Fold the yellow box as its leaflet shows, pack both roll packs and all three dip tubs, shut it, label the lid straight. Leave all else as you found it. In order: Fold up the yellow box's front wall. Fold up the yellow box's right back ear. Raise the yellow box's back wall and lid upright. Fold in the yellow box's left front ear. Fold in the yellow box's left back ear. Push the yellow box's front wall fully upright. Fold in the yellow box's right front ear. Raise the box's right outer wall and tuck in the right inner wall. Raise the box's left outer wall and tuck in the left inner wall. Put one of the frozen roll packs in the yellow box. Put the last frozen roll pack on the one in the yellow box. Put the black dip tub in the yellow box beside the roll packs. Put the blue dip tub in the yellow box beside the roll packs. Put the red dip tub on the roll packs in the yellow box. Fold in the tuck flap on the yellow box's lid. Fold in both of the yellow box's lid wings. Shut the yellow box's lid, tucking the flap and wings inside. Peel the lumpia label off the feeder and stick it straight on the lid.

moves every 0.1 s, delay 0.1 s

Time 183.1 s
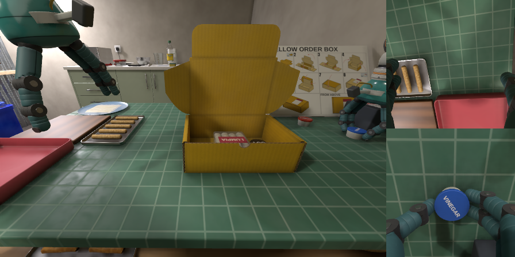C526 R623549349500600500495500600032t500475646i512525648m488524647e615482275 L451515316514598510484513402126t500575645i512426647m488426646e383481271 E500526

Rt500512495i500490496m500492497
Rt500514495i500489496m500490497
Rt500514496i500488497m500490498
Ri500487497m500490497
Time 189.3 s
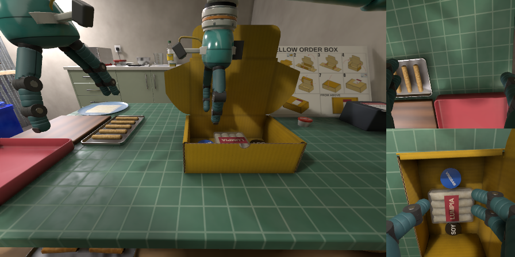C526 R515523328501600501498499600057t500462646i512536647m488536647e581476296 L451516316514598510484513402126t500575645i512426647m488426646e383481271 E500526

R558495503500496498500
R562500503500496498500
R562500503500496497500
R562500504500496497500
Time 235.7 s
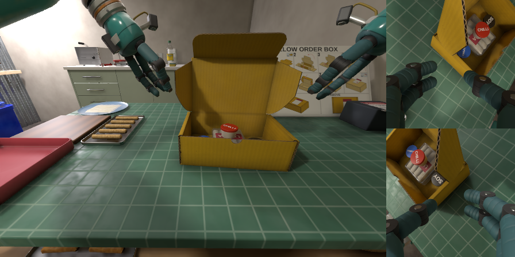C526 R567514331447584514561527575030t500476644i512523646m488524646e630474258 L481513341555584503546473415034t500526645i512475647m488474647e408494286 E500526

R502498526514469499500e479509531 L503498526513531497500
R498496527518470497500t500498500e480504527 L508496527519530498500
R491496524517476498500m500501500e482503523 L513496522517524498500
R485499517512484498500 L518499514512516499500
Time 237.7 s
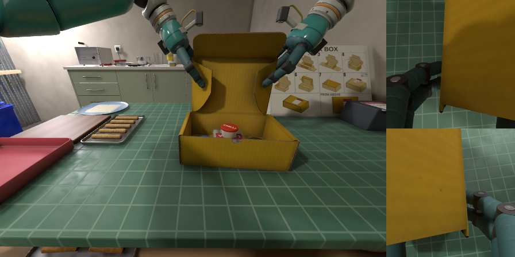C526 R545513348443582505509500600008t500487642i512512644m488512644e611480279 L506511353557582494490499400023t500526646i512486646m488487647e434485296 E500526

R500499501t500509497i500488496m500488496 L500500502t500467484i500523489m500523488
R500499502t500507498i500492498m500492498 Lt500481491i500515493m500515493
R501500502499501500500t500503499i500498499m500497499 L500500501500499500500t500501501i500501500m500501500
R501501500499502500500t500500499i500502499m500501499 L499500501499498500500t500510503i500494502m500493502
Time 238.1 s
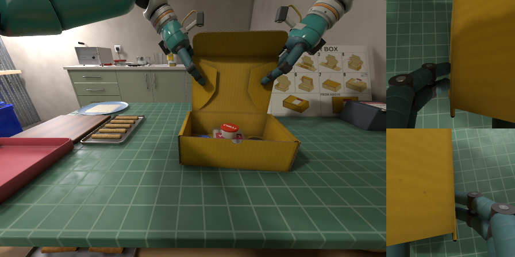C526 R545512348443582506509500600002t500489642i512509644m488508644e611480280 L506511354557582494491499400001t500513642i512494644m488494644e435484296 E500526

R502501499498503500500t500499499i500503499m500503499 L499499500498497500500t500511503i500492502m500492502
R502500499497504500500t500498499i500504500m500503499 L498500500497496500500t500510502i500492502m500492502
R502500499497505500500t500497499i500504500m500504499 L497501500497495500500t500507501i500493501m500493501
R502500499496505500500t500484503i500517502m500517502 L497501499497495500500t500514501i500483501m500483501
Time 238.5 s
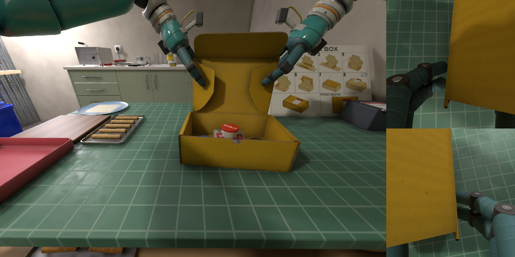C526 R546513348443582506515503599009t500487641i512513644m488513644e611480279 L505511354557582494496496400020t500524645i512486646m488486646e434485296 E500526

R503500500496505501500t500471504i500524503m500528502 L498501499496495501500t500524500i500477500m500477500
R503501500497505501500t500467503m500526502 L498501500496495501500t500524499i500480500m500480500
R503502499496506500500t500472500m500514501 L498501500496495500500t500519498
R503501498495507500500t500482499m500503500 L496501499495493500500t500511498
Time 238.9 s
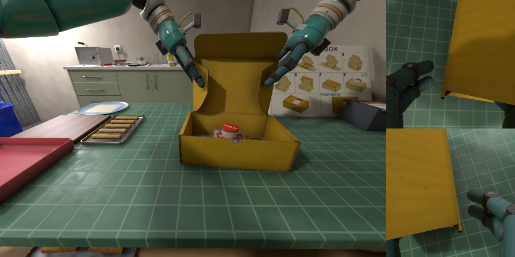C526 R547513348443582506522509597061t500458645i512534647m488538646e612480278 L504511354557582494504491401064t500547645i512465647m488465647e433485296 E500526

R506502497491512501500 L492502498491487501500t500505499
R511503496487519502500t500498500 L488504498487480502500t500501500e488502497
R514504495483524502500t500503501i500501500 L486504498484476503500t500497501
R516504494482526502500t500507501 L484504498482474503500t500495501
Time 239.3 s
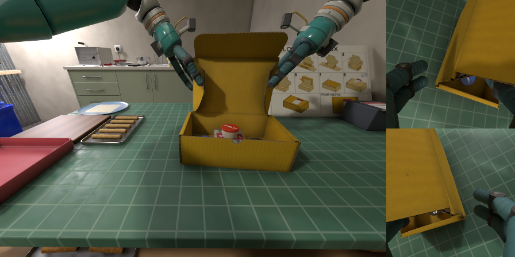C526 R551514346443582506544524587075t500445644i512537647m488538646e615479276 L500513353557582495527475407074t500554644i512463646m488463647e429487294 E500526

R519505495484523502500t500509501 L481505498484477502500t500493501
R523502496488517501500t500509501 L477502500489483501500t500493501
R529496498496505500500t500509501 L470496503497495500500t500493501
R535490499505493499500t500508500 L465490507505507499500t500494501
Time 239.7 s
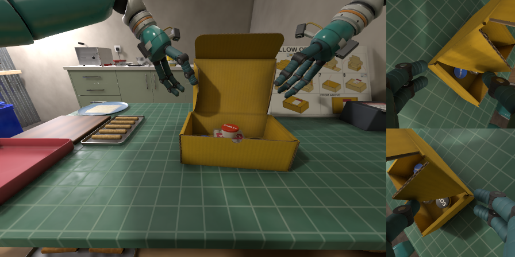C526 R560516344443582506566541563067t500454645i512538647m488538646e620478271 L491514353557582495553459426068t500547645i512463646m488462647e422488293 E500526

R535486501511484499500t500507500e508489493 L467486508510516499500t500496500
R530485501513481498500t500504500 L472484507513520499500t500496500
R517490501509487499500t500501500 L484489504509513499500t500496500
L494496502
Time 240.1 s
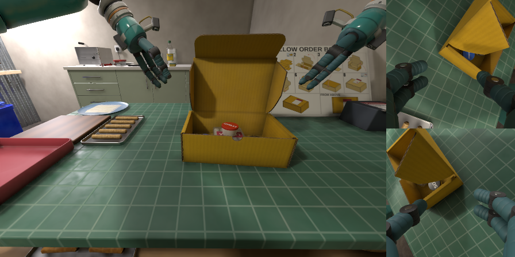C526 R574509345443582506550529581059t500461646i512538647m488538646e622474269 L477508356557582495534471410062t500542646i512463646m488462647e417484293 E500526

R500500500
hold
hold
hold
R496487502504493496500t500502500i500498500m500499501 L503501486503505497500t500498500i500501500m500502500
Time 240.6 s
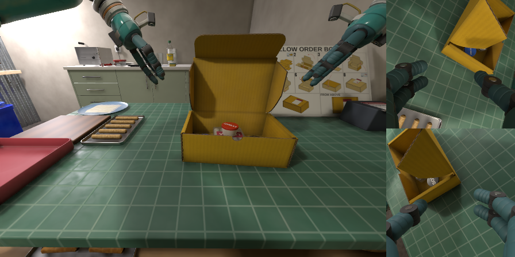C526 R574509345443582506549528583060t500461646i512538647m488538646e622474269 L477507356557582495532472410060t500540646i512463646m488462647e417484293 E500526

R491472503509486493500t500507499i500495499m500495500 L507502471508510494500t500493499i500505500m500505500
R486459503513481490500t500503500i500498500m500498501 L508503458511513491500t500497500i500502500m500502500
R483452504515477488500t500507499i500494499m500494499 L510503449513516489500t500492499i500506499m500506499
R476456507513478489500t500498500i500501500m500501500 L512504445514519487500t500502500i500499500m500499500
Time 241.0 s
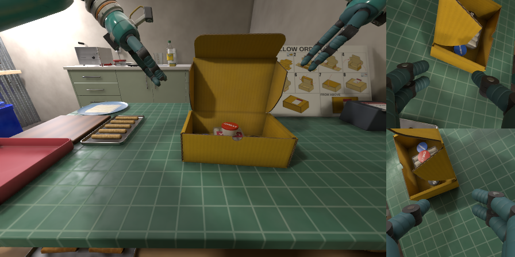C526 R570495346451587506530510595053t500465645i512535646m488535647e617466275 L480508342564577496515482403053t500535645i512465646m488465647e406497283 E500526

R468466509509483490500m500501500 L516505448514518488500e481530473
R456481512504491492500 L529509463509513491500
R447492513500497494500 L541512482504507495500
R445498514498500495500 L541513497
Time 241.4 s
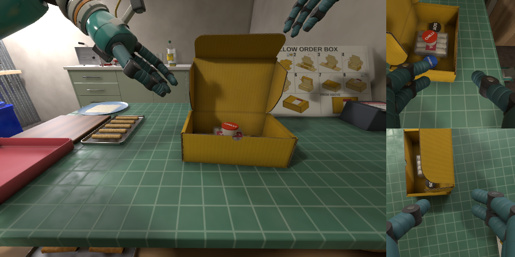C526 R554483351462592507509497599054t500464645i512535646m488536647e603460287 L491511323573567493492499400055t500537645i512465646m488465647e406507277 E500526

R448498514497500495500e455487522 L533510505
R455498511498500496500 L519505509
R466498508499501497500 L506501510
R482500504 L501501507
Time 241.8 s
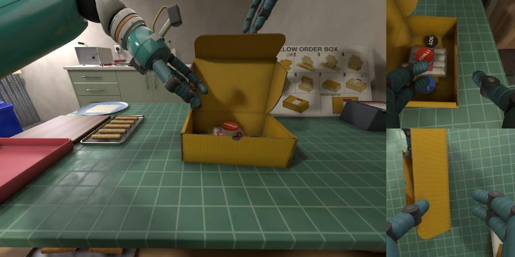C526 R533482355469595503509500600055t500463645i512535646m488536647e585455295 L503515325574567493491499400055t500537645i512465646m488465647e413508280 E500526

R495500501
hold
Li500499500
R500501500
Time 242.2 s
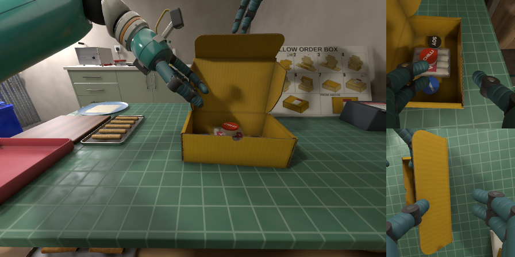C526 R530482356469595503510500600055t500463645i512535646m488536647e584455295 L503515326574567493491500400055t500537645i512465646m488465647e413508281 E500526

R500506502
R500512503
R500517501
R500519498
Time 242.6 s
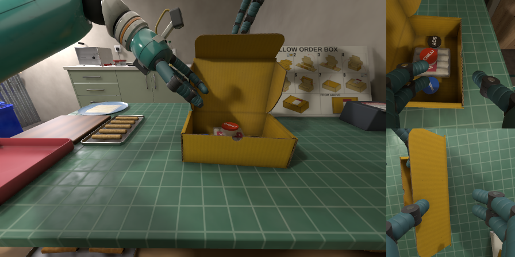C526 R530486357469595503510500600055t500463645i512535646m488536647e584458295 L503515326574567493491500400055t500537645i512464646m488465647e413508281 E500526

R500518493
R500518489
R499518490t500499501
R499519492
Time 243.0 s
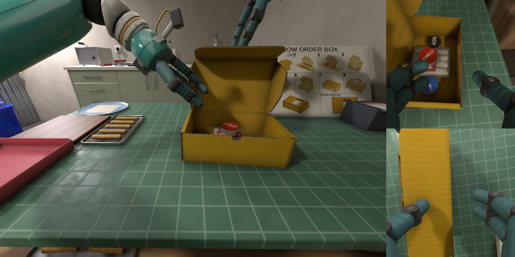C526 R529494353469595503510500600055t500464645i512535646m488536647e589463294 L503515326574567493491500400055t500537645i512464646m488465647e413508281 E500526

R500516494t500498501
R500513497
R500508499
hold
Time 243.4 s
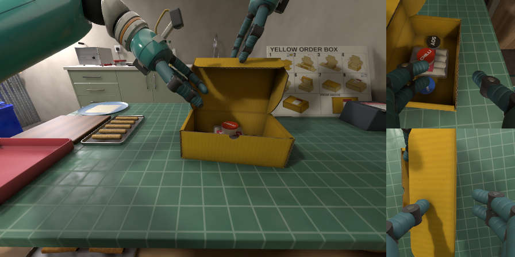C526 R529499351469595503510500600056t500463646i512535646m488536647e591467293 L503515326574567493491500400055t500537645i512464646m488465647e413508281 E500526

hold
hold
L488498494
L476499491498498501500
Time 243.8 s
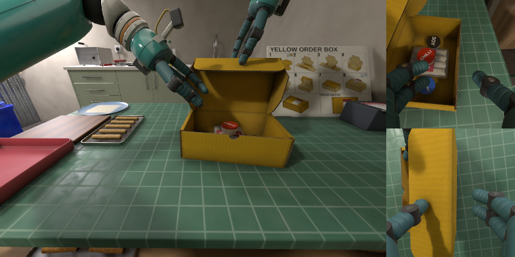C526 R529500351469595503510500600057t500462646i512535646m488536647e591467293 L502515326574567493491500400055t500537645i512464646m488465647e411508280 E500526

L473509502489490504500
Rt500502499 L476521517479481508500
L481529528473475510500
L486532530473475510500
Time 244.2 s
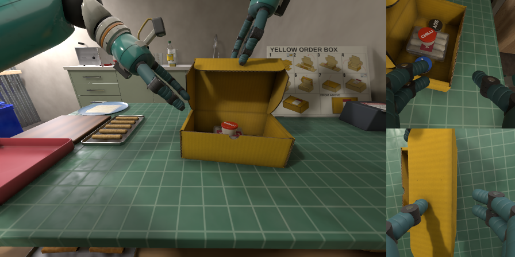C526 R529500351469595503510500600057t500462646i512535646m488536647e591467293 L491521329570571492512478403056t500537645i512464646m488465647e408507279 E500526

Rt500502500 L497533519482483507500
L506530506493493503500
Rt500502500 L506521500
L503510500
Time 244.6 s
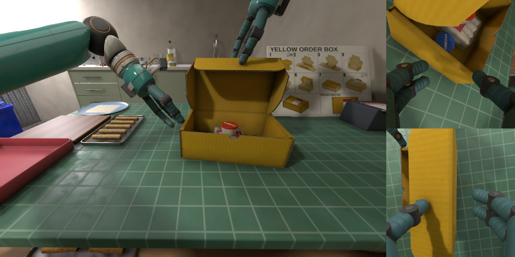C526 R529500351469595503510500600056t500462645i512535646m488536647e591467293 L490534336566574489533458415056t500537645i512464646m488465647e412508280 E500526

Rt500502500 L500506500
Lt500498500
hold
L501505499t500496501
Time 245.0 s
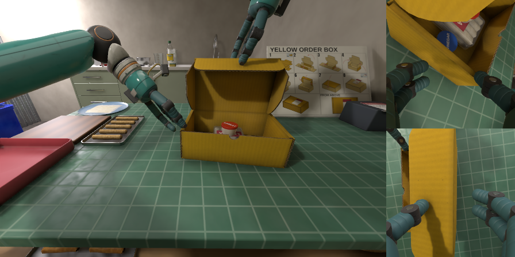C526 R529500351469595503510500600055t500463645i512535646m488536647e591467293 L490535336567573489533458416058t500540645i512464646m488465647e413509280 E500526

R500502500500500499500t500505500i500496500m500496500
R498503498499500495500m500495500 Lt500495501
R496504494498501491500i500496500m500495500
R493506491498502487500i500499500m500498500 Lt500495500
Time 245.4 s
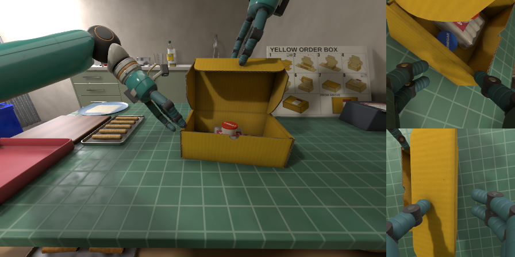C526 R529500350474597502510501599049t500466645i512532646m488533647e589466294 L490535336567573489533457416057t500539646i512464646m488465647e413509280 E500526

R492507488498503484500t500509498i500493499m500493498
R492508485500503484500t500517496i500487498m500488497 Lt500494500
R492509483504503486500t500518495i500486497m500486497e495495502
R494512480511502491500t500515496i500487497m500487497e509499497
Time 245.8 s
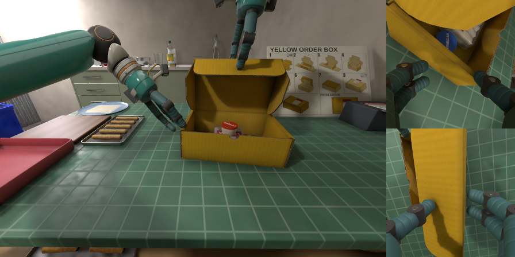C526 R526503344496600502514499599033t500475643i512525645m488526645e584463296 L490535336567573489533457416057t500539646i512464646m488465647e413509280 E500526

R495515477518501494500t500507499i500493499m500493499 Lt500493500
R496518476521500496500t500499502i500500501m500499501
R496522476522500496500t500497502i500501501m500501501
R494528476520499496500t500497501i500497500m500497500
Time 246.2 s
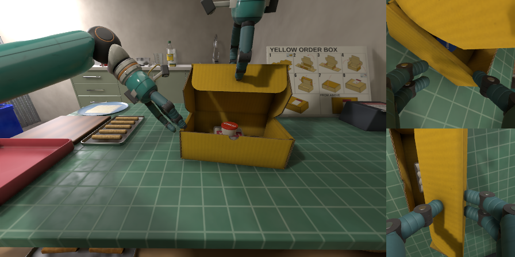C526 R525507336505595531515469594029t500482642i512528646m488527646e592465293 L490535336567574489533458416056t500537646i512464646m488465647e413509280 E500526

R494532477517499497500t500499499i500491498m500492498 Lt500494499
R495527483515499498500t500498502i500496500m500497500
R495523486510498498500t500503501i500490499m500493499
R495519490503498498500t500509499i500480498m500483498
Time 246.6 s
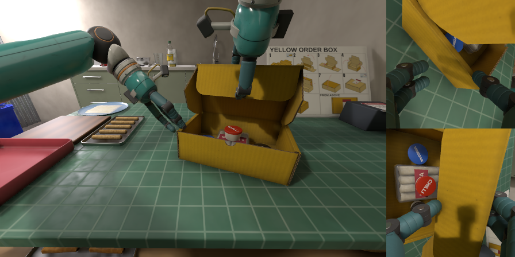C526 R524515329509582557514443581045t500479643i512543647m488539647e593471292 L490535336567574489533458416055t500537645i512464646m488465647e413509280 E500526

Rt500521492i500467495m500470494 Lt500495500
Rt500524488i500465492m500472492
R497504498498498500500t500512494i500471494m500479494
Rt500496503i500477496m500484496
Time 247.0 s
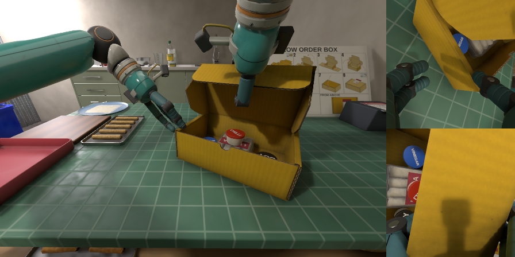C526 R524517328510580559514440579021t500497637i512539647m488531647e593473292 L490535336567574489533458415056t500537645i512464646m488465647e412509280 E500526

Rt500486508i500482497m500488498
Rt500490505i500487498m500492498
R497503498t500504498i500496500m500497500
R498501500496498501500t500511494i500501500m500501500
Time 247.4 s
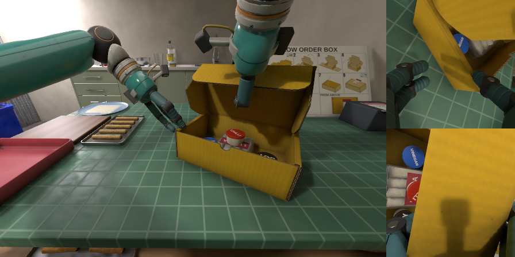C526 R524518328510580559514440579033t500486643i512540647m488532647e593473292 L490535336567574489533458415056t500537645i512464646m488465647e413509280 E500526

R498499502t500509494i500501500m500501500
R499497504497499501500t500502497i500501500m500502500
R500495505497499502500t500498499i500502500m500502499
R501495505497499502500t500471507i500511500m500511500
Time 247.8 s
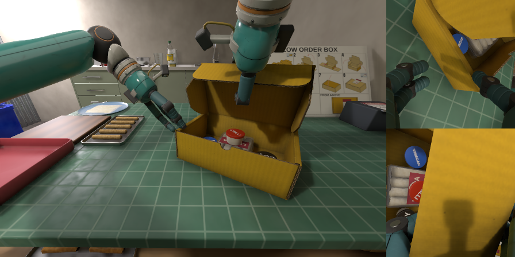C526 R524517328508582556514443581028t500495637i512543647m488535647e594472291 L490535336567574489533458415056t500537645i512464646m488465647e413509280 E500526

R502495505498500501500t500458508i500521499m500521499
R502494505498500502500t500460506i500529497m500523499
R502495504498500503500t500472502i500526495m500513499
R503496503497501503500t500485501i500514497m500503500
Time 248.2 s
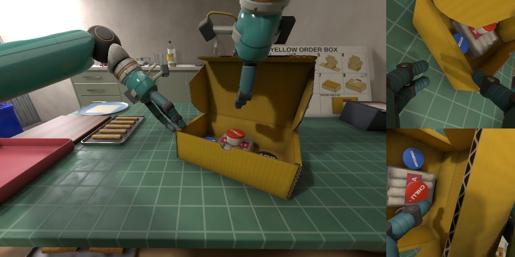C526 R525514330505584554516446583089t500455645i512567646m488555647e596470291 L490535336567574489533458415056t500537645i512464646m488465647e413509280 E500526

R503497503496501503500i500498501
R502496502496501503500i500490502 Lt500499500i500496500m500495500
R502496502496502504500i500487502 Lt500506501i500490500m500489500
R502497502495502504500i500489501 L501503500t500508501m500490500
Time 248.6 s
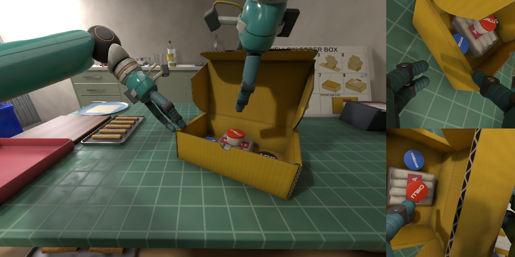C526 R526512331502587549520452585101t500444646i512569646m488556647e598469290 L490535336567574489533458415058t500538645i512462646m488463647e413509280 E500526

R502497501495501504500i500491501 L500498501t500509501
R502497501496501504500i500493501 L499492500501501501500t500508500
R502496501496502504500i500494500 L498486498504504501500
R502497501496502504500 L498485495508510501500t500501499
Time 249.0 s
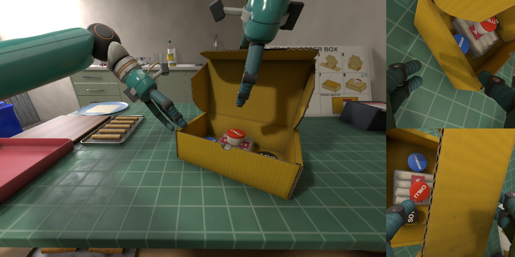C526 R526510331498590543525459588096t500444646i512558647m488555647e600469289 L490533336566574489532459415076t500547646i512454646m488454647e412507280 E500526

R502497501496501504500e504496498 L499487486517525502500
R502496501495501504500 L501490477527539503500
R502495501495501504500 L501491473531545503500
R502492501496501504500 L501490472531546504500
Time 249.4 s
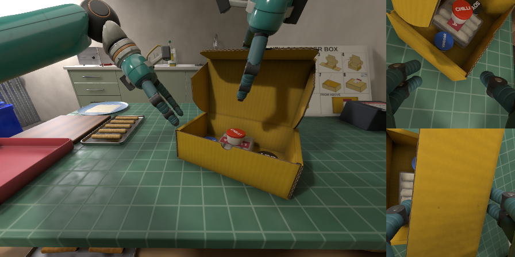C526 R527508331493593536529467590094t500444646i512555646m488555647e601467288 L490527329557581487492490401076t500547645i512454646m488454647e409504281 E500526

R502488500496502504500 L501491471531547504500
R502482500495502504500 L502492471531546504500
R502476501495502504500 L509494471529547505500
R502473501495502504500 L518497471526548507500
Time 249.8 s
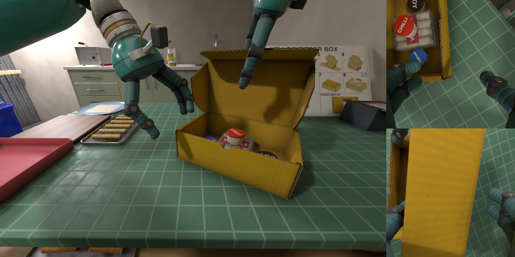C526 R528502332488595530533475591094t500444646i512555646m488555647e602464287 L490523316543590494429530436076t500547645i512454646m488454647e407500282 E500526

R504472500495502505500 L531502470521548510500
R505471499496502505500 L541506469519548513500
R509471496497501504500 L545507469518548515500e552479524
R513471493497499504500 L543508470517546515500e553469522
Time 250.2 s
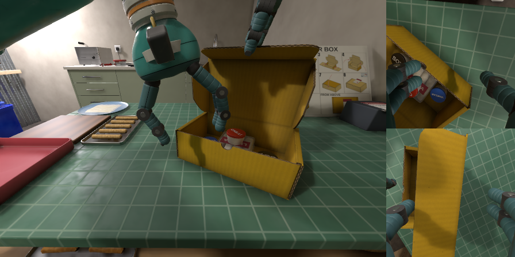C526 R530489331482595524537484591094t500444646i512555646m488555647e603459286 L505525302524597500404524511076t500547645i512454646m488454647e425493292 E500526

R514474492498498503500 L535506475514537512500e545473515
R513480492500498502500 L526505481511528508500
R508489495 L514503490506516504500
hold
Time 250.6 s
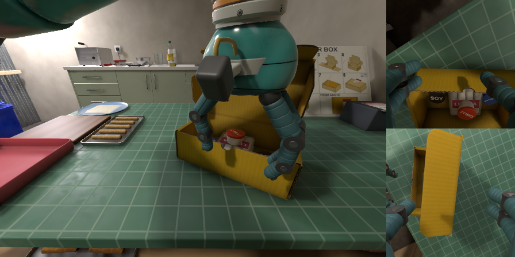C526 R535479328477595522536487592094t500444646i512555646m488555647e608456283 L518528293510599512421500561076t500547645i512454646m488454647e440485296 E500526

L500500500
hold
Rt500502500i500495500m500496500 L501502500
Rt500510500i500487500m500488500 L502509502
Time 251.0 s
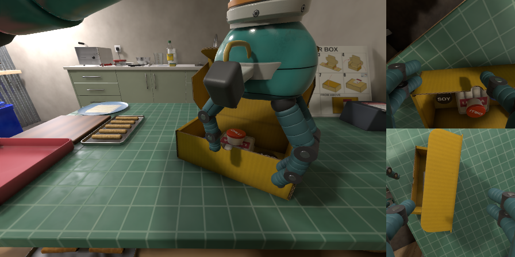C526 R535479328478595522536487593094t500444646i512555646m488555647e608456283 L519528293510599512421500562076t500547645i512454646m488454647e440485296 E500526

L503517505
Rt500509500i500488500m500488500 L505524508
Rt500506500i500495500m500489500 L506528509
Rt500504500i500495500m500495500 L507523510
